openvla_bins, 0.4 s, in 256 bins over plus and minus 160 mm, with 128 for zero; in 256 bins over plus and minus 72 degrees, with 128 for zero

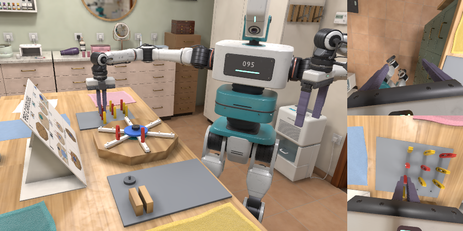R -354 -23 1338, -4 92 39, 92 -12 39, 11. L 452 10 906, -5 92 38, -76 21 -61, 115. Base. Camera 1442, 5 -92 -38

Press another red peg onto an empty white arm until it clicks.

131 109 118 128 128 128 0 128 128 128 128 128 128 229 128 128 128
